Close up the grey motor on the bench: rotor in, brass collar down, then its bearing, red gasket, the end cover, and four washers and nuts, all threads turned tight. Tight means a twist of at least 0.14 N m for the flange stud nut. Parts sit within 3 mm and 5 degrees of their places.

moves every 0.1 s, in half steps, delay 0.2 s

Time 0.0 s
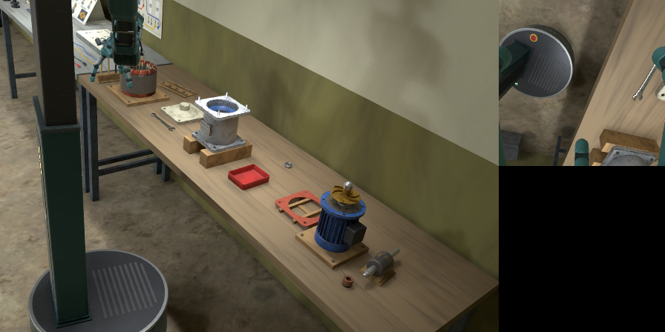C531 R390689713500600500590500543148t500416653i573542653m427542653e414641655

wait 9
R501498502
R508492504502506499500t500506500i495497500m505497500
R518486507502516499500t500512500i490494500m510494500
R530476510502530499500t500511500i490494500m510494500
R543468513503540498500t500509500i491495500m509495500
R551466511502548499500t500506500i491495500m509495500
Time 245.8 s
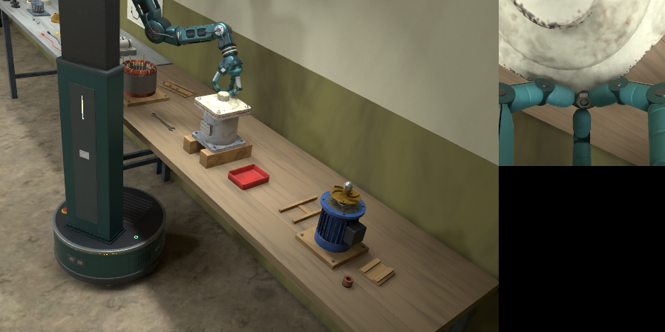C531 R503690709500600499431501573017t500483636i515508636m486508636e428644739

R498500501500528500500
R500500500500552500500
R503500500500540500500
hold
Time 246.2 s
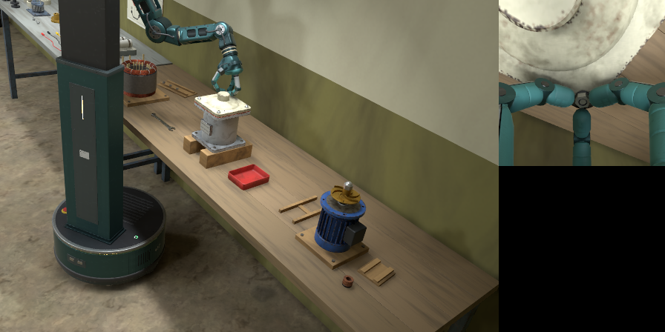C531 R502690709500600499438501578017t500483636i515509636m486508636e428643739

hold
Ri499499500
Rt500502501i501500501m502499501
R500500500500502500500t500505501m504498501
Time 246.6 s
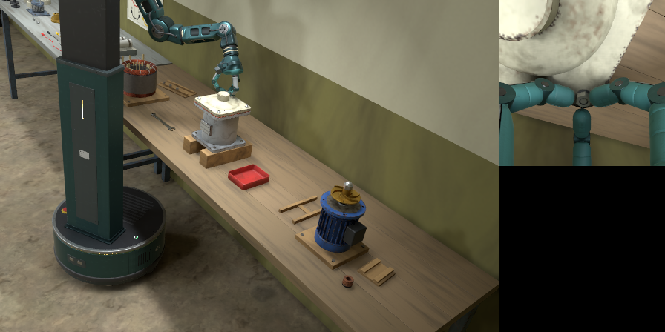C531 R503690709500600499452501588018t500483636i515509636m486508636e431642740

R500500500500512500500
R500500500500550500500t500505500m505497500
R498500501500590500500t500499500m505497500
R498500501500610500500t500499499m505497500
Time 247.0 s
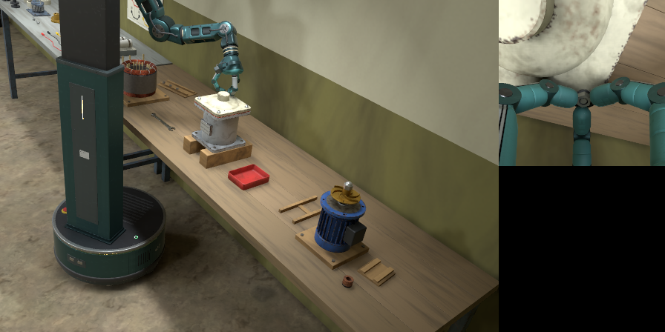C531 R503690709500600499460501592013t500487637i516509637m489506637e431642740

R498502501500614500500t500502499i499499500m501499499
R497502502500614500500t500508495i493496495m506497494
R497500502501614502500t500513492i487492491m511494489
R496500505501610502500t500515489i485491488m514491486
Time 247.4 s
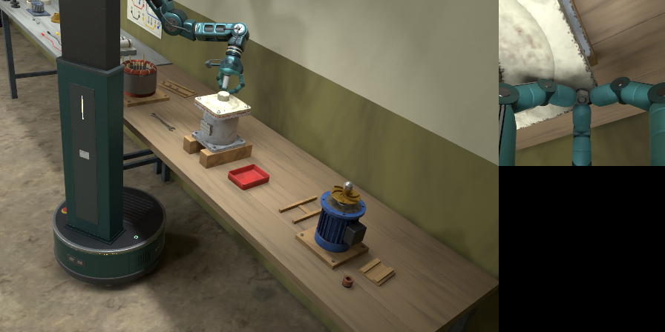C531 R503690709501600499539500592011t500485638i515509636m492504637e443633739

R499500506501604502500m514492487
R499500508501570502500
R499498508500528500500m513492488
R500500510502506499500m514492488
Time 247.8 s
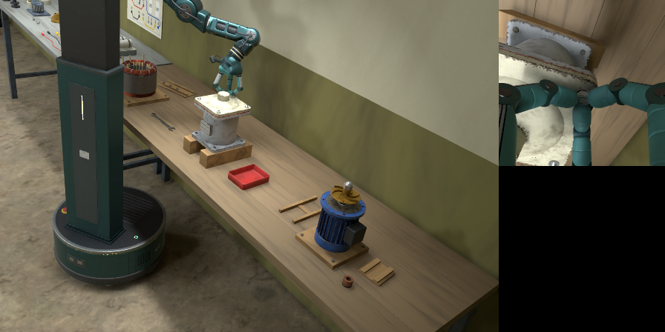C531 R503690708499600499592501539009t500486637i514508635m493504636e456617732

hold
hold
hold
R500500510502496499500t500510494i490494493m509494493
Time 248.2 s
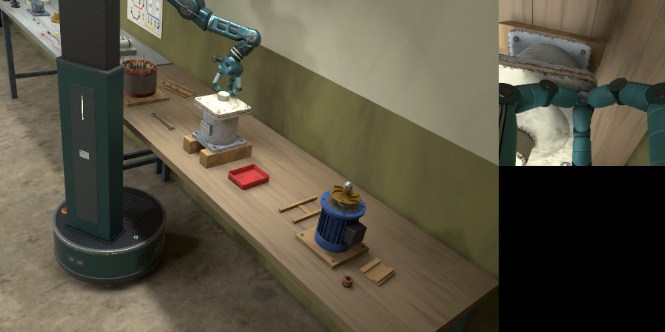C531 R503690708500600499595501532009t500486637i514508636m493504636e458614731

R500500510502486499500t500502499i497498499m502498499
R501500512500452500500t500499500i501500500m499500500
R500500513500414500500t500498500i501501500m499501500
R497500510503396500500t500498499i503501499m498501499
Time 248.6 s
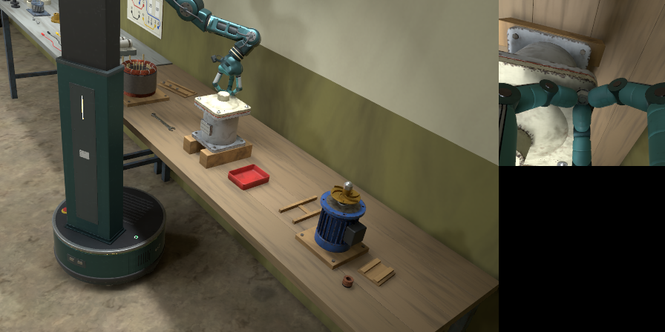C531 R503690708500600499592501540009t500486637i514508636m493504636e457615731

R498500507501392502500t500498499i503502500m498501499
R500502503500392500500i502501500m498501499
R500500500499392498500t500499499i499500500
R500500497499394498500i498499500
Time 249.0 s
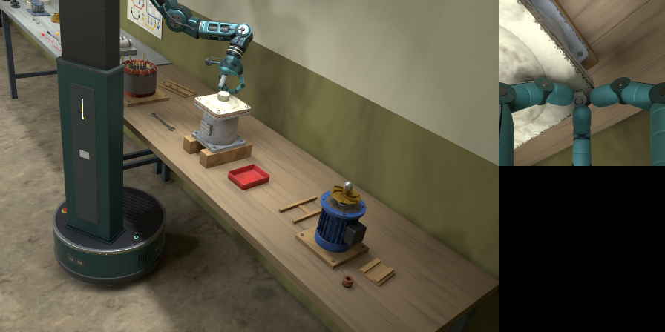C531 R503690710499600500540500592016t500482637i516509635m490506636e447629738

R500500500500394500500
R498500501500394500500t500501500m496502501
R499500498500402500500i500500501
R500500497499440498500
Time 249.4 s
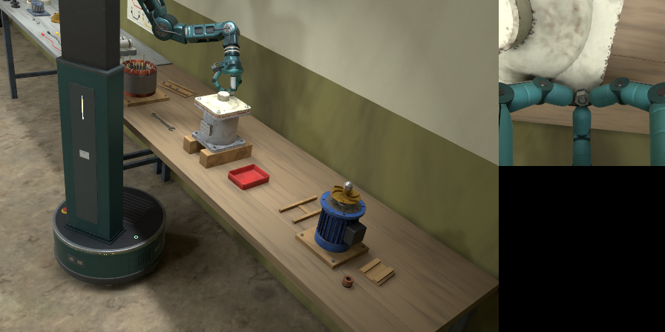C531 R503690710499600500462500592016t500481637i515509636m489506636e434640740

hold
R499500498500498500500
R500500500i499499500
R500500500500496500500
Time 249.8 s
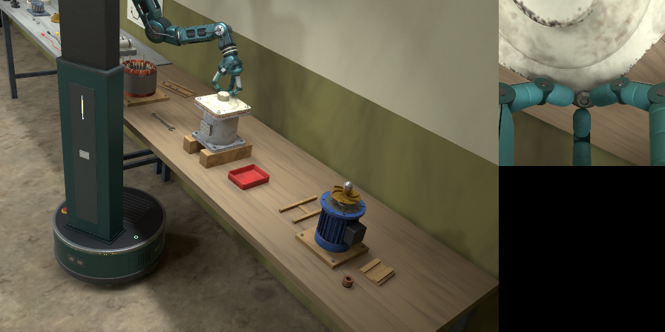C531 R503689709500600499431501573018t500482637i515509637m485508637e428643739

R498500501500474500500
R498500501500452500500i499499499
R500500500500444500500
R502500499500460500500
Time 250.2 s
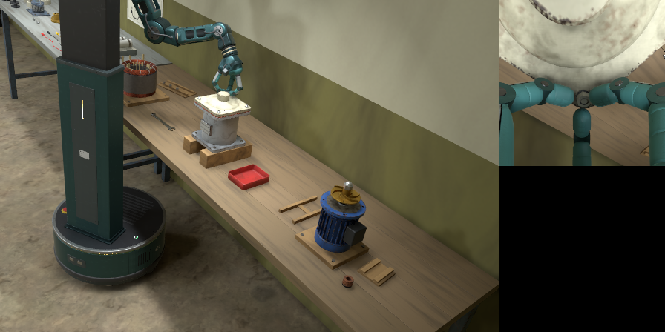C531 R503690710500600499422500563018t500482637i515509637m485508637e427644739

R503502500500482500500
R501502502
hold
Ri498499499
